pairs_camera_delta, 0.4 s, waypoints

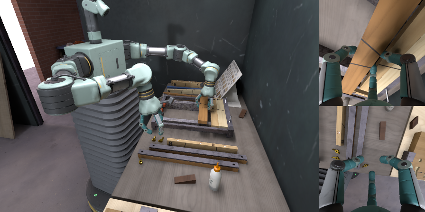R -10 100 747, 25 89 37, -51 45 -73, 44, tips 0 -30 147, 26 15 146, -26 15 147. L 302 5 1146, -2 87 49, 70 -34 63, 50, tips 0 29 144, 41 -23 147, -22 -8 143. Base. Camera 663, -3 -88 -48

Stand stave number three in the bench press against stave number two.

R: position x=+0 y=+1 z=+0 rotation rx=+0.0 ry=+0.4 rz=+0.3 index index_x=+0 index_y=-1 index_z=+0 middle middle_x=+0 middle_y=+0 middle_z=+0 | L: position x=-1 y=+9 z=+7 rotation rx=+0.7 ry=-0.4 rz=-0.3 grip=-15 thumb thumb_x=+0 thumb_y=-7 thumb_z=-2 index index_x=-29 index_y=+17 index_z=-9 middle middle_x=+16 middle_y=-5 middle_z=-5 | base forward=+0 left=+0 turn_left=+0.0
